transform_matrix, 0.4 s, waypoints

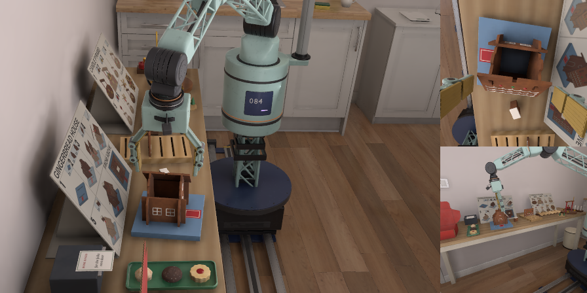R 921 -421 159, -17 1 -99, -14 -99 1, 151. Base. Camera 2137 -440 944, -86 12 -50, 10 99 6
matrix: 0.976 -0.138 -0.170 0.921 -0.138 -0.990 0.010 -0.421 -0.170 0.014 -0.985 0.159; gripper: 0.151
base: 0.000 0.000 0.000

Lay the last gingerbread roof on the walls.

matrix: 0.984 0.029 -0.178 0.870 -0.005 -0.982 -0.190 -0.421 -0.181 0.188 -0.965 0.189
